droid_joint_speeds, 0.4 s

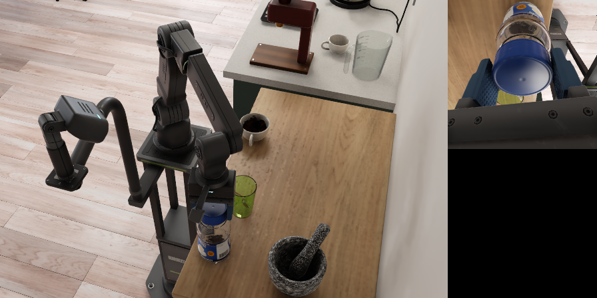R joints 48 15 90 -2 72 -149, 256 -359 1116, 2 -6 -100, -98 -20 0, 64. Camera 486 -967 1976, -22 66 -72, 95 31 -1

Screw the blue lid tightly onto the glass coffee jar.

[0.02, 0.08, -0.02, 0.05, 0.05, -0.03, 0.42]
